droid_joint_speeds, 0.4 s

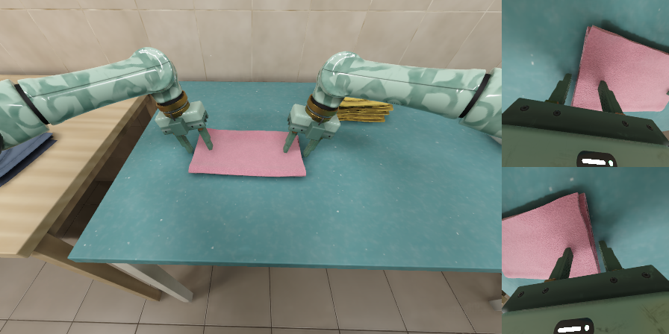R joints 113 30 -101 80 128 -85 75, 628 -127 23, 2 23 -97, -4 -97 -23, 49. L joints 108 31 -93 75 128 -93 70, 640 144 25, -1 -24 -97, -3 -97 24, 51. Torso joints 153. Base. Head 0 49. Camera 235 0 399, 66 0 -75, 0 -100 0

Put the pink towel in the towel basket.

[-0.03, -0.01, 0.00, -0.01, -0.03, 0.03, -0.02, 0.55, -0.03, -0.01, 0.00, -0.01, -0.03, 0.03, -0.01, 0.54, 0.000, 0.000, 0.000, 0.000, 0.00, 0.00]
